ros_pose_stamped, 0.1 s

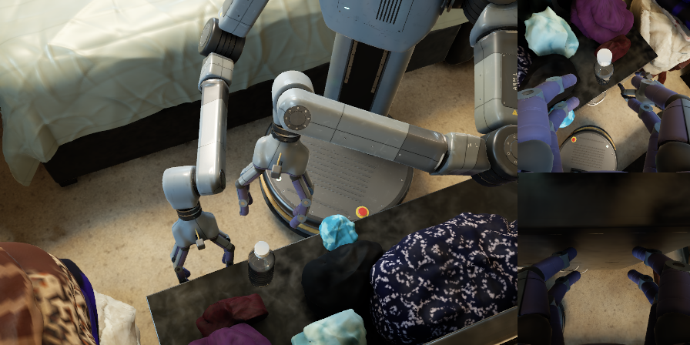R 725 -158 163, 41 40 -82, 71 -71 1, 91, tips 23 -53 177, 22 57 177, -22 53 176, -22 -53 176. L 621 -32 462, 54 9 -83, 17 -98 0, 89, tips 22 54 176, 22 -54 176, -22 -54 176, -22 54 176. Camera 1057 122 1548, -42 -18 -89, -41 91 1
right_pose: {position: {x: 0.7248, y: -0.1579, z: 0.1632}, orientation: {x: -0.880, y: -0.367, z: -0.281, w: 0.110}}
right_gripper: {position: 0.0910}
right_thumb: {thumb_x: 0.0233, thumb_y: -0.0533, thumb_z: 0.1767}
right_index: {index_x: 0.0221, index_y: 0.0570, index_z: 0.1771}
right_middle: {middle_x: -0.0221, middle_y: 0.0529, middle_z: 0.1760}
right_ring: {ring_x: -0.0221, ring_y: -0.0531, ring_z: 0.1761}
left_pose: {position: {x: 0.6206, y: -0.0325, z: 0.4618}, orientation: {x: -0.954, y: -0.084, z: -0.287, w: 0.024}}
left_gripper: {position: 0.0894}
left_thumb: {thumb_x: 0.0220, thumb_y: 0.0542, thumb_z: 0.1757}
left_index: {index_x: 0.0221, index_y: -0.0545, index_z: 0.1759}
left_middle: {middle_x: -0.0221, middle_y: -0.0543, middle_z: 0.1763}
left_ring: {ring_x: -0.0221, ring_y: 0.0543, ring_z: 0.1758}

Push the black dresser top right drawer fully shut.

right_pose: {position: {x: 0.6963, y: -0.1855, z: 0.1710}, orientation: {x: -0.880, y: -0.367, z: -0.279, w: 0.113}}
right_gripper: {position: 0.1405}
right_thumb: {thumb_x: 0.0234, thumb_y: -0.0793, thumb_z: 0.1747}
right_index: {index_x: 0.0221, index_y: 0.0840, index_z: 0.1742}
right_middle: {middle_x: -0.0221, middle_y: 0.0749, middle_z: 0.1760}
right_ring: {ring_x: -0.0221, ring_y: -0.0741, ring_z: 0.1761}
left_pose: {position: {x: 0.6210, y: -0.0312, z: 0.4619}, orientation: {x: -0.954, y: -0.085, z: -0.287, w: 0.024}}
left_gripper: {position: 0.0895}
left_thumb: {thumb_x: 0.0220, thumb_y: 0.0541, thumb_z: 0.1756}
left_index: {index_x: 0.0221, index_y: -0.0548, index_z: 0.1759}
left_middle: {middle_x: -0.0221, middle_y: -0.0546, middle_z: 0.1763}
left_ring: {ring_x: -0.0221, ring_y: 0.0547, ring_z: 0.1758}
